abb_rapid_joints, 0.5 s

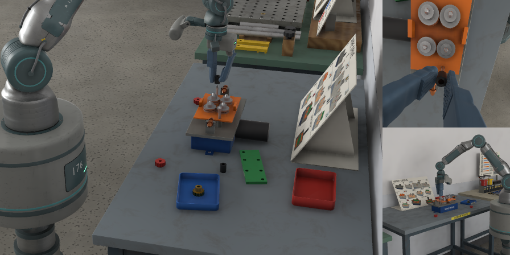R joints -38 32 96 0 52 -45, 484 349 159, 0 0 -100, -99 13 0, 16. Torso joints 208. Base. Camera 867 -1450 941, -22 86 -46, 97 25 2
MoveAbsJ [-37.6,32.1,95.8,-0.1,51.8,-44.9], vmax, fine, tool0;
g_MoveTo 16.3;
Set_torso [208.5];
Set_base [0.0,0.0,0.0];

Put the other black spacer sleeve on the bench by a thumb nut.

MoveAbsJ [-37.9,31.9,95.1,-0.2,52.9,-43.6], vmax, fine, tool0;
g_MoveTo 0.4;
Set_base [0.0,-0.2,0.0];
